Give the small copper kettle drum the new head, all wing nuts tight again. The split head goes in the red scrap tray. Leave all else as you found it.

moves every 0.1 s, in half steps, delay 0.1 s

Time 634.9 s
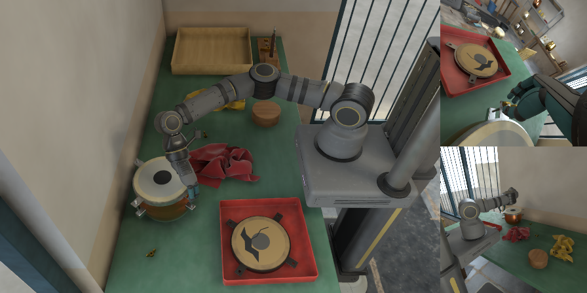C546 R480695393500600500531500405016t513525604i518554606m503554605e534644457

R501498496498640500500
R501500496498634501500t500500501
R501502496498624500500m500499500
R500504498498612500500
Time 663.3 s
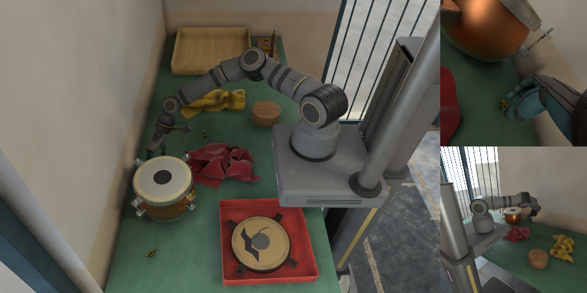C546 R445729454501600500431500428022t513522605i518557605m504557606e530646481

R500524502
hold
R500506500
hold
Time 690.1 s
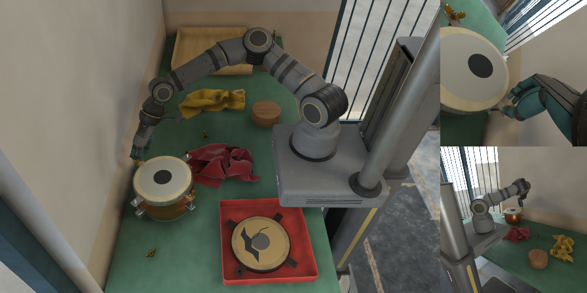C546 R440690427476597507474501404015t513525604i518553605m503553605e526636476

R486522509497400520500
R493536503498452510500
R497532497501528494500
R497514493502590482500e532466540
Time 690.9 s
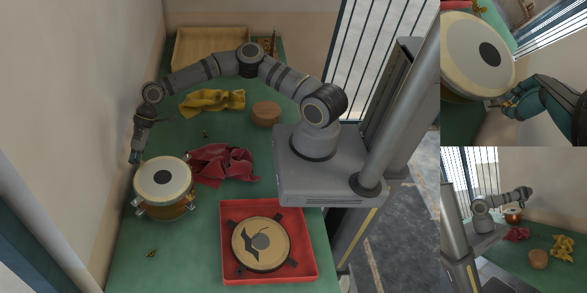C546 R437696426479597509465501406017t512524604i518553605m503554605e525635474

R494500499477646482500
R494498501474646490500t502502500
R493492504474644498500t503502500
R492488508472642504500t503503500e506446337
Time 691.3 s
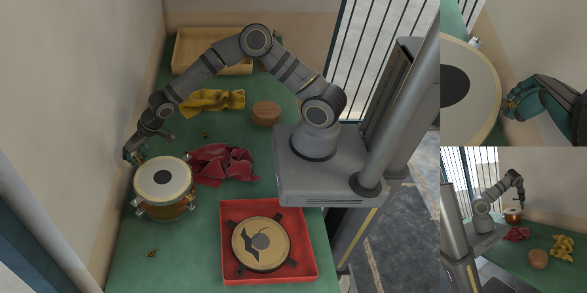C546 R437697425500600506406502467017t511524604i518553605m503554605e525612455

R493486511473642508500
R495488511474644514500
R498490510479646520500m501498499
R500494508484646523500
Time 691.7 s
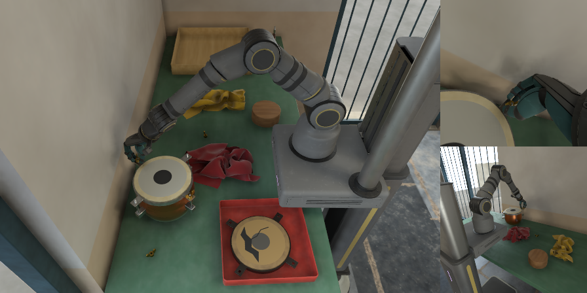C546 R435696426493599488419501559016t514526605i518553605m503555606e526606425

R503494505490648526500m500497499
R503496503496644528500
R504496499499606522500t500502500
R504498499501558513500
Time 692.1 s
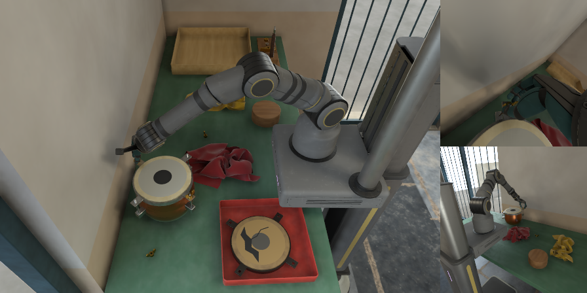C546 R435695427473596495484500599016t513525605i518553605m504554605e522614415

Rm500498499
hold
Rt500501499
hold
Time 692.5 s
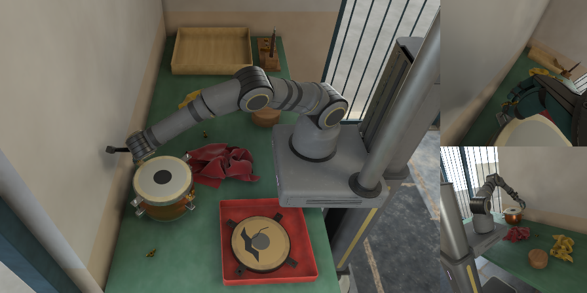C546 R435695427467594503509500600015t513526605i518553605m504554605e520619412

Rt500500499
hold
hold
Rt500499501m500497499
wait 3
R502496500
R501488502
R501478502498492500500
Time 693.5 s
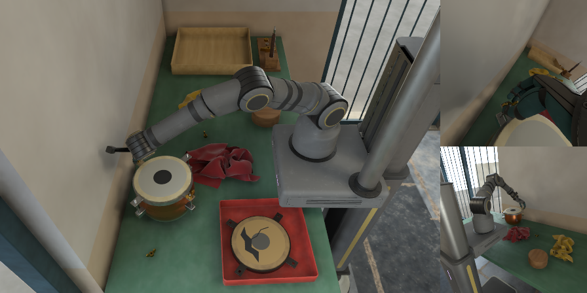C546 R435695427467594503509500600016t513525605i518553605m504554605e520619412

R499472504500452492500e520452527
R498472501502406482500
R506482501508370475500
R518490500512358474500m500501501
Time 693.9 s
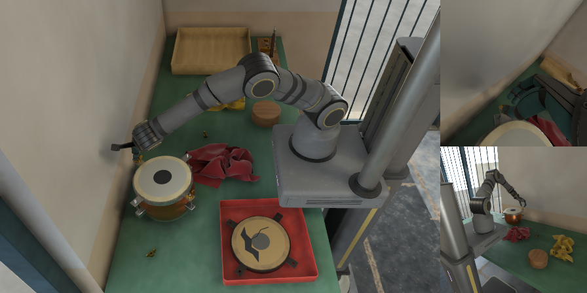C546 R435691427477597492464499593015t513525605i518553605m504551604e525608419

R527498500518356477500m500502501
R527498498521356482500
R523502497524356487500
R519502496527356492500m500501500
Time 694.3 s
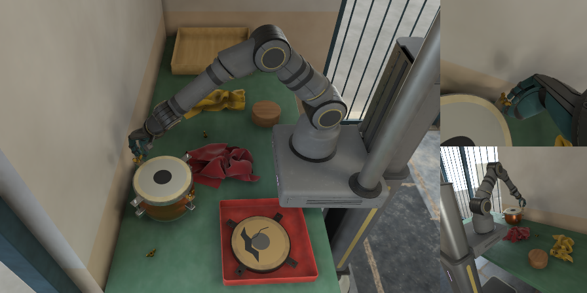C546 R441691426498600493405500532015t513525605i518553605m504553605e531600433

R513502497527356498500
R509498498525356506500
R500494502522356513500
R494490507518356519500
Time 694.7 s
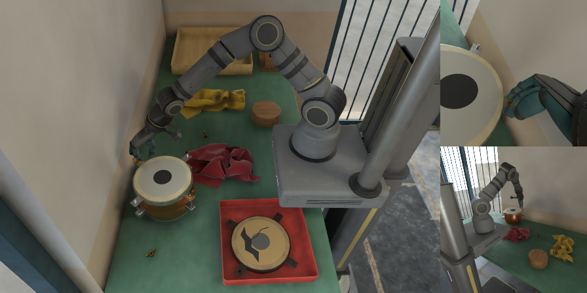C546 R443692425496599510415502447016t513525605i518553605m504554605e531609462

R487492511515356524500
R483496512510356527500
R478502513504356528500
R479508511500364527500
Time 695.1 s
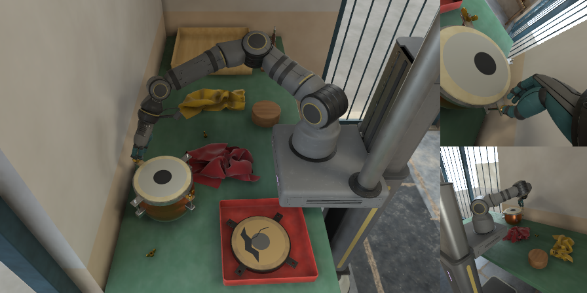C546 R439690427473596504487500401016t513525605i518553605m504554605e526635475

R486524507498404518500
R494538501498460508500
R497532495502536492500e512506517
R497514493502594482500
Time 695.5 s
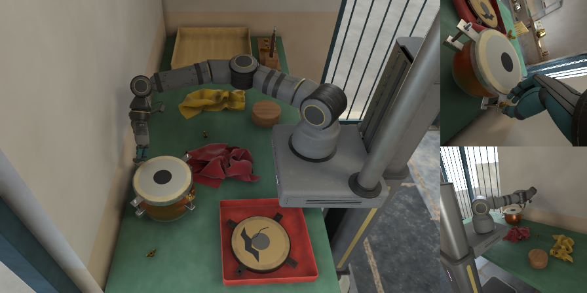C546 R437696427467594493521500402016t513525605i518553605m504554605e521645470

R496500491498630475500
R496496491492642473500
R494498492486644474500
R495500495481644477500t500501499
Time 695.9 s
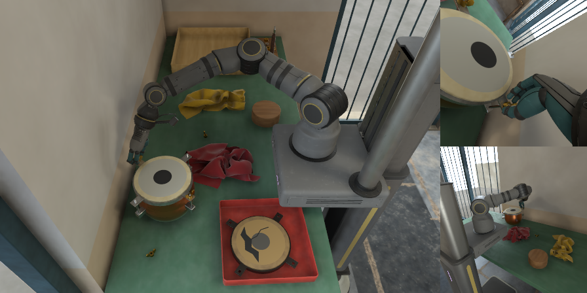C546 R436696426485598511443501418017t512524605i518553605m504554605e526628472

R494500499477646482500
R493498503474646490500t502502499
R490492506472646497500e502416326
R492488508472646504500e504452335
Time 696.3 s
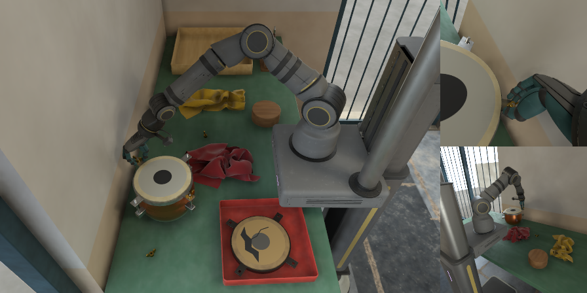C546 R436697425501600501400501490017t512524604i518553605m504555606e526607447

R493488511473648510500t502502500m500498500
R495488511476648515500
R498490510481648520500t502501500m499497499
R502492509484646523500
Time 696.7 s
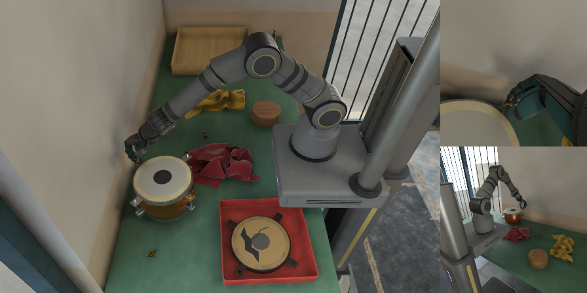C546 R435696426492599488422501563016t513525604i518553605m504555606e526605428

R505494505489646528500
R505494503496638528500m500497498
R504486499499598520500t500501500
R502478499502542509500
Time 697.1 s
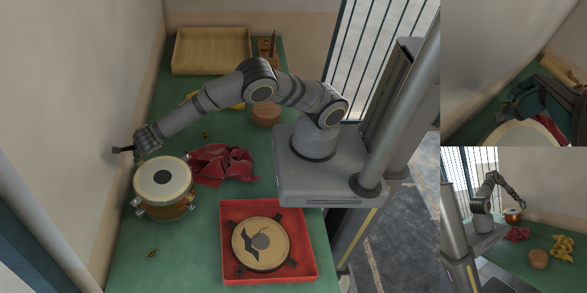C546 R435695427468595501503500600016t513525604i518553605m503554605e521617413

R500472502501466494500e516464518
R500474502502406482500e533430543
R508482502508370475500t499500500e543416562
R518490500512358474500t499499500m500501501e544428568
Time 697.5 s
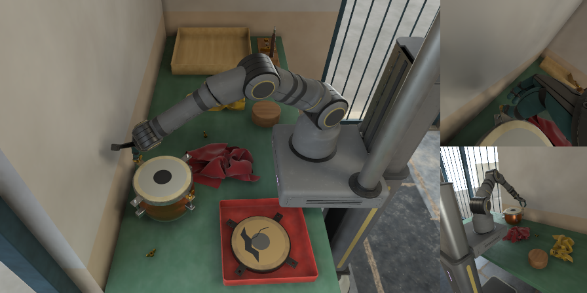C546 R435691427477597492464500593014t513526604i518553605m503552604e526608418

R525496498518356477500e537442577
R528498496521356482500m500502501
R524500495524356487500
R519502496527354492500
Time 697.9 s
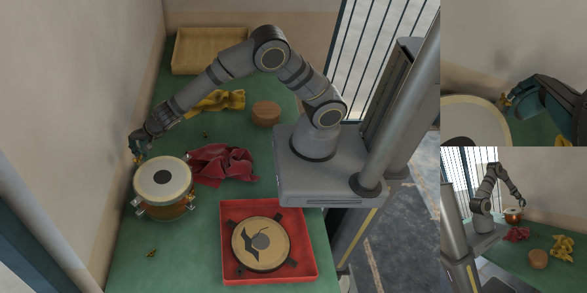C546 R440691426496600492409500543015t513525604i518553605m503553605e530601428

R513502499527354500500
R508500500525354506500
R501494502522356513500
R495490505518356519500
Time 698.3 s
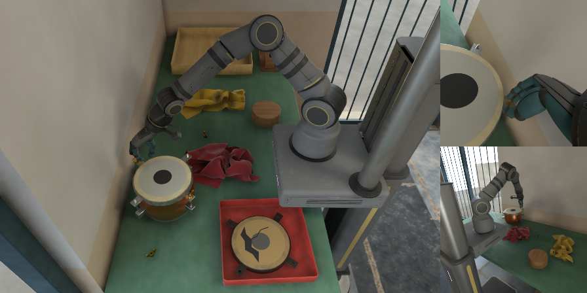C546 R443692426498600509410502457016t513525604i518553605m503554605e531605454

R488490509515356524500
R481496512510356527500
R478500513504356528500
R479508511500364527500
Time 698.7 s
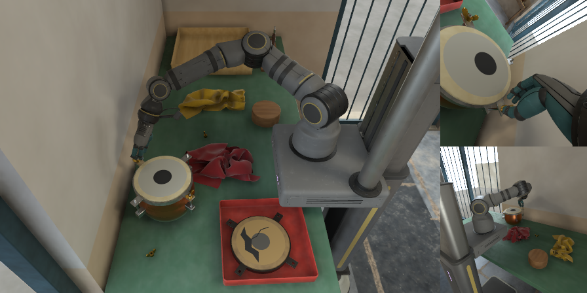C546 R440691427476597507476501403016t513525604i518553605m503554605e529629476

R486522507497404520500
R494536501498452510500
R500532500
hold
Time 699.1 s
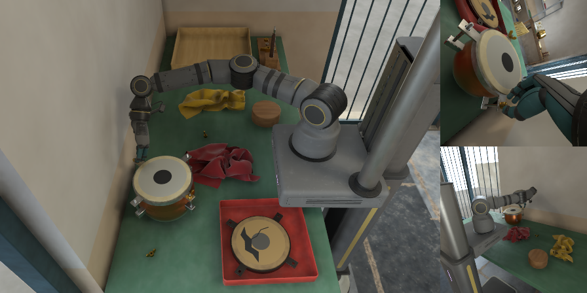C546 R437695427466594489529500404016t513525604i518553605m503554605e520644469

hold
hold
hold
R497498497502548490500e522486528
R496496493503598480500
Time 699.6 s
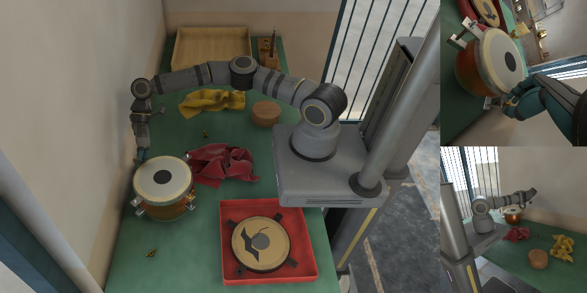C546 R437696428467594492523500403016t513525604i518553605m503554605e520645470

R494496490498634473500
R496496491492642473500
R494498492485644476500
R493500494480644479500t501501500m500499500
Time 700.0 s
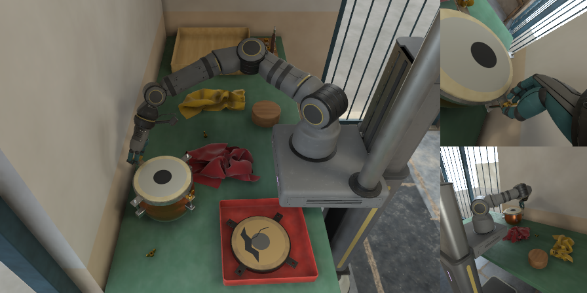C546 R437696427483598510453501412017t512524604i518553605m503554605e525634474

R492500498477644484500
R493498503474646490500
R492492506472646496500t503502500e501416323
R492488508472646504500m500498500e505452333
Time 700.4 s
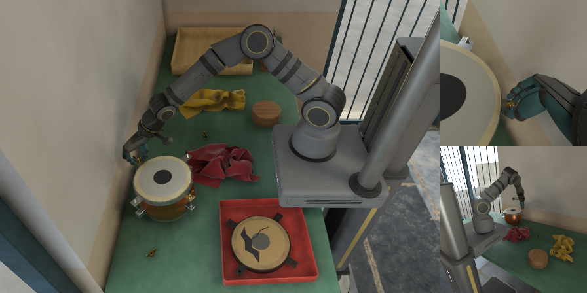C546 R436697426501600500400501491017t512524605i518553605m503555606e526607446

R493488511473646510500
R496490509476646515500m500497499
R498490510481646520500
R501494506486646523500
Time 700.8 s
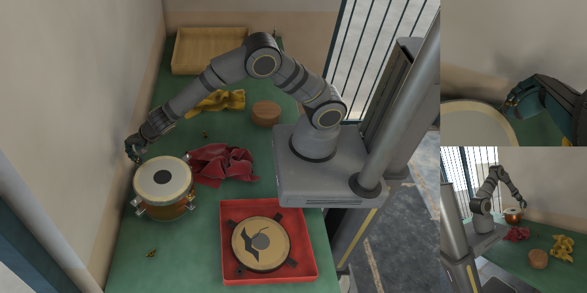C546 R435696427492599488422501563016t513525605i518553605m503554606e526605428

R503496505492646527500t500501500m500497499
R504496501496638528500
R504488499499596520500m500498499
R502478499500542508500t501503499
